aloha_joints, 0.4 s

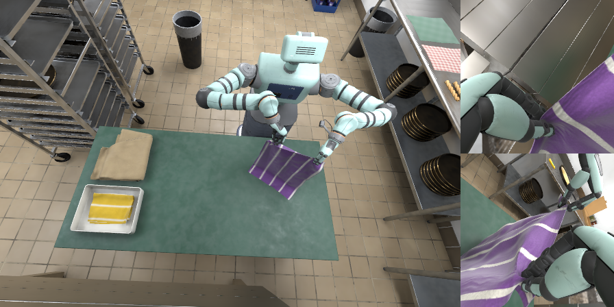R joints 99 61 -51 117 110 -86 39, 475 -59 326, 28 -7 -96, 45 89 7, 0, tips 10 32 105, 17 40 105, 3 42 106. L joints 96 72 -58 115 85 -68 68, 561 116 340, 34 -17 -92, -83 41 -38, 0, tips 12 -33 106, 18 -41 105, 5 -41 107. Torso joints 203. Base. Camera 955 -280 1147, -43 2 -90, -9 99 7
[1.684, 1.255, -1.014, 2.003, 1.481, -1.183, 1.189, 0.00, 0.012, -0.033, 0.106, 0.018, -0.041, 0.105, 0.005, -0.041, 0.107, 1.720, 1.071, -0.887, 2.042, 1.918, -1.499, 0.687, 0.00, 0.010, 0.032, 0.105, 0.017, 0.040, 0.105, 0.003, 0.042, 0.106, 0.203, 0.000, 0.000, 0.000]

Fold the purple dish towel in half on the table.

[1.630, 1.330, -1.022, 2.124, 1.476, -1.186, 1.234, 0.00, 0.015, -0.056, 0.096, 0.016, -0.027, 0.098, 0.004, -0.031, 0.102, 1.682, 1.061, -0.913, 2.154, 1.849, -1.461, 0.800, 0.00, 0.015, 0.052, 0.097, 0.015, 0.027, 0.099, 0.004, 0.035, 0.102, 0.203, 0.000, 0.000, 0.000]
